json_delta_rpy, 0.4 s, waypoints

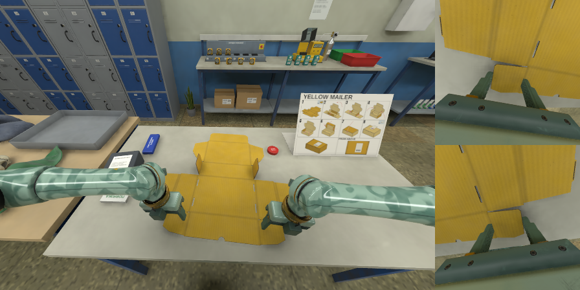R 354 -162 813, 0 13 -99, -1 -99 -13, 62. L 358 175 813, 0 -13 -99, -1 -99 13, 62. Base. Head 5 43. Camera 172 7 1323, 73 7 -68, 9 -100 0

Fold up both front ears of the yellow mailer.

{"right": {"position": {"x": 0.0, "y": 33.4, "z": 44.5}, "rotation": {"roll": 10.8, "pitch": 0.2, "yaw": 0.1}, "grip": 0.55}, "left": {"position": {"x": -1.4, "y": -32.2, "z": 43.6}, "rotation": {"roll": -10.9, "pitch": -0.1, "yaw": -0.2}, "grip": 0.55}, "base": {"forward": 0.0, "left": -0.1, "turn_left": 0.0}}
